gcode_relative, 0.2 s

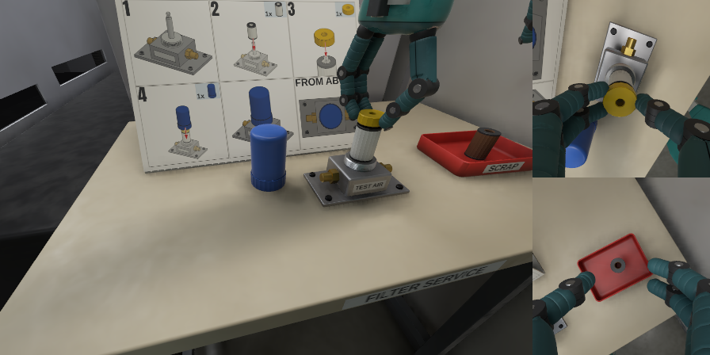R 553 -394 202, 38 -11 -92, -28 -96 0, 52, tips 0 -35 145, 12 34 147, -12 34 146. L 486 -139 118, 0 -1 -100, -88 -47 0, 24, tips 0 21 145, 12 -20 146, -12 -20 145. Base. Head 0 35. Camera 195 0 220, 82 0 -58, 0 -100 0

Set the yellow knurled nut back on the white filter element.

T1 G91 G1 X0.0 Y0.0 Z0.0 A0.0 B0.0 C0.0 S51.7
T2 G91 G1 X0.9 Y0.5 Z-0.2 A0.0 B-0.3 C-23.3 S9.2
